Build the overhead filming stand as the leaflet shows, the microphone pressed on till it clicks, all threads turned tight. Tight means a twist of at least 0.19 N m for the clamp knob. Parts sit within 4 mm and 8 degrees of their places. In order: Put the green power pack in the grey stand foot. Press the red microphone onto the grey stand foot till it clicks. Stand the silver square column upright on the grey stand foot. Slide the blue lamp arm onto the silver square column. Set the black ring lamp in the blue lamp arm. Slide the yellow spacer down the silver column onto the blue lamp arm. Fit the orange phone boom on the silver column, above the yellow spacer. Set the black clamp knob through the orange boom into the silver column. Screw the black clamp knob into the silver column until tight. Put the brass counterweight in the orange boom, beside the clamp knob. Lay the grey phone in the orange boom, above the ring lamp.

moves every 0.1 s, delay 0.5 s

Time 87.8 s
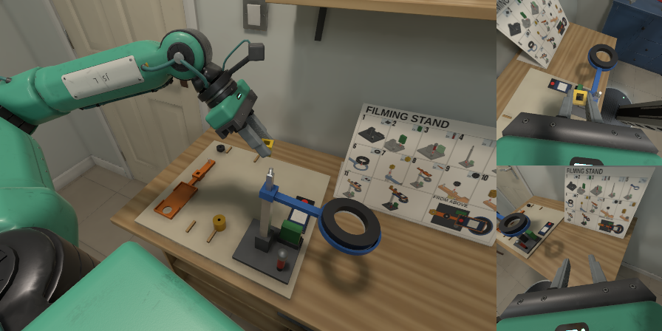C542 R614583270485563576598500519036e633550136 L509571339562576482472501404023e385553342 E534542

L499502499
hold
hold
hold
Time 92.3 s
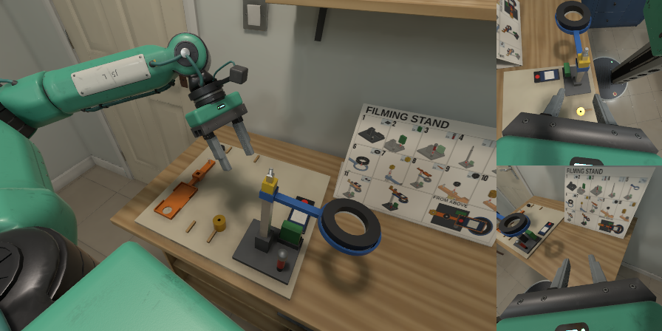C542 R614583270485563576598500519036e633550136 L493583344538585463430500429056e384555341 E534542

L481519523508517503500
L481518524508517502500
L481518524508517502500
L481518523508517502500
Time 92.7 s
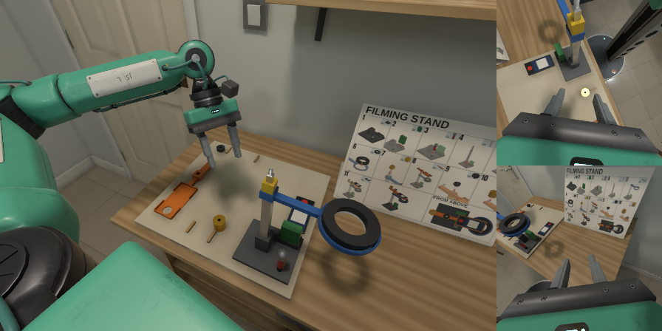C542 R614583270485563576598500519036e633550136 L484592353522590463414500448056e386556342 E534542

L482519523508517501500
L482519523508517501500
L482518524508517500500
L482518524508517500500e495499497
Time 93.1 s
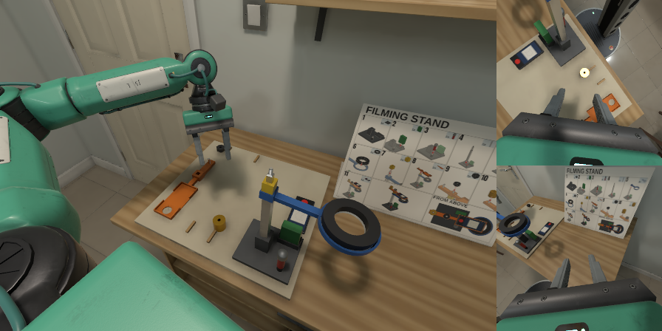C542 R614583270485563576598500519036e633550136 L476600363509594468404500471056e386558343 E534542

L482518524509517499500
L483517524509517498500
L483518523508517498500
L484518523507516498500
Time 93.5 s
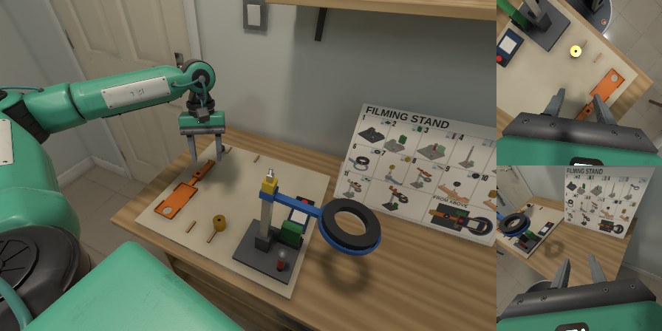C542 R614583270485563576598500519036e633550136 L469608373500597477400500496056e386559342 E534542

L487519520506514498500
L489522516506512498500
L493524510504508499500
L496524504502504499500
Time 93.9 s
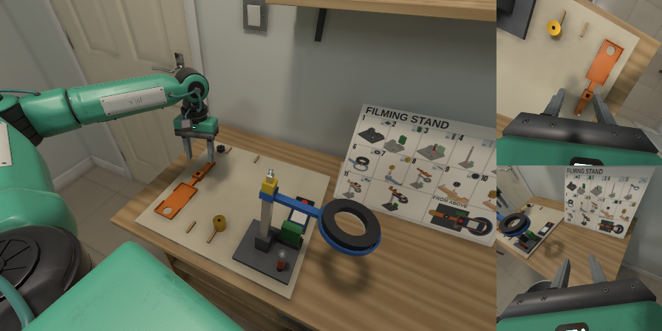C542 R614584270485563576598500519036e633550136 L461617384497599489402500521056e383560340 E534542

L499519501
L499512500
L500505499
L500501499
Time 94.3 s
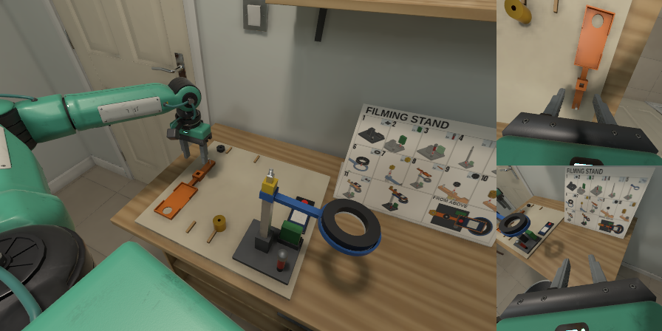C542 R614583270485563576598500519036e633550136 L455625392499600498409500542056e381561338 E534542

hold
hold
hold
hold
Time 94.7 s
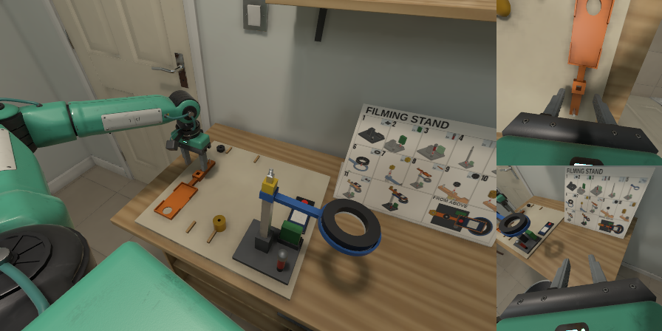C542 R614583270485563576598500519036e634550135 L454634394500600500411500545056e381562338 E534542

hold
L500505499
L500511499
L500516499500500501500
L500517499
L500516498
L500513498
L500511499
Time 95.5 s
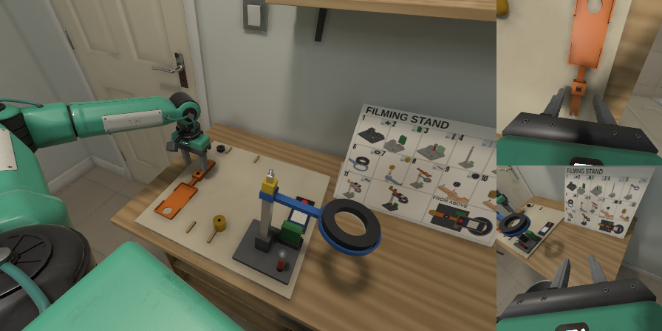C542 R614583270485563576598500519036e633550136 L454635394500600500411500545056e381563338 E534542

L500508499
L500504499
hold
L499499500
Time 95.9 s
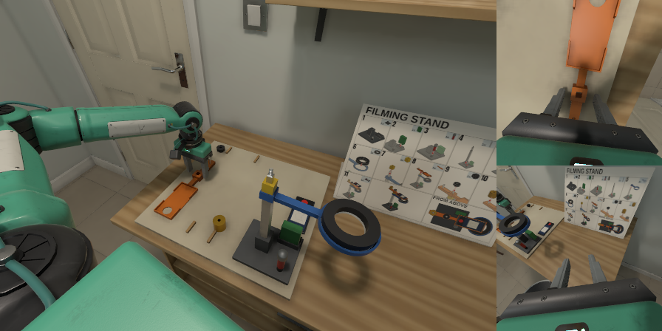C542 R614583270485563576598500519036e633550135 L454642393499600500411499545056e383564339 E534542

L499499500500500500460
L499499499500500500460
L500499499500500500460
L500499499500500500467
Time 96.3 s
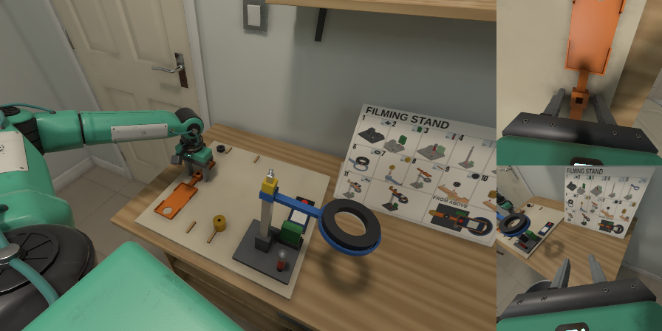C542 R614583270485563576598500519036e633550135 L454646393499600500411499545056e383565340 E534542

L500497499
L500491499
L500482498500499500500
L500473492500496500500
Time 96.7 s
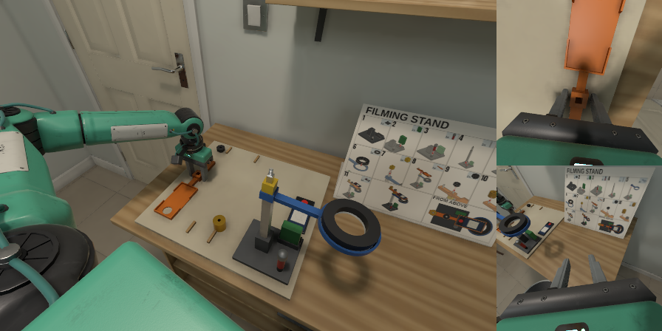C542 R614583270485563576598500519036e633550136 L454646393499600500411499545033e383565340 E534542

L501466484500493500500
L503463472500489500500
L504462463500484500500
L504463458500482500500
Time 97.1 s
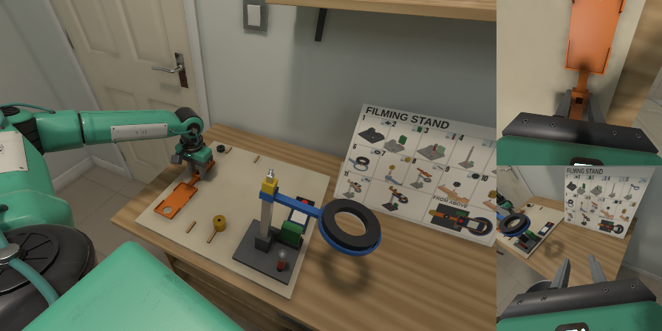C542 R614583270485563576598500519036e634550135 L454645393499600500411499545030e383565340 E534542

L504463457499481500500
L505463457499481500500
L505463457499480500500
L505463457500481500500
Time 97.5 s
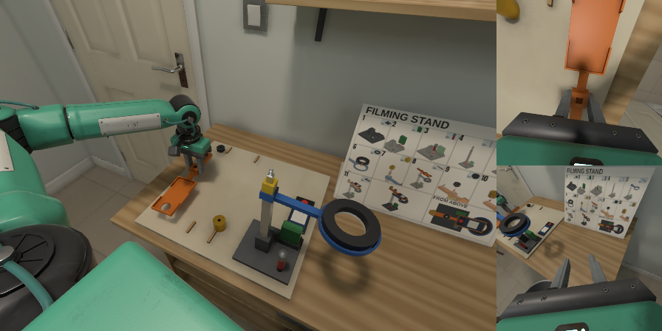C542 R614583270485563576598500520036e633550135 L455632387499600500407499536030e379562336 E534542

L504464457500481500500
L505464457499481500500
L506464458499481500500
L508464460499481500500
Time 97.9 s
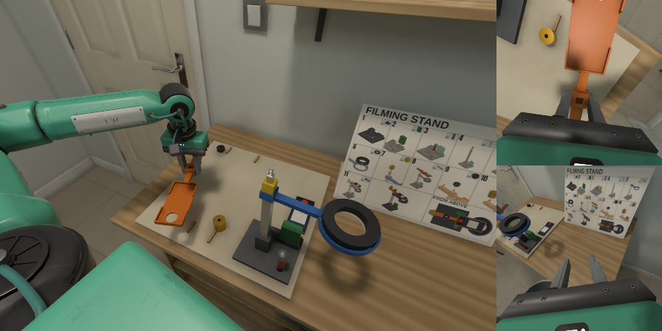C542 R614583270485563576598500520036e634550136 L457617370499600501400499509030e374559330 E534542

L510465461500480500500
Re500500501 L514467465500480500500e517491519
L518468468499481500500e525487525
L524469473499481500500
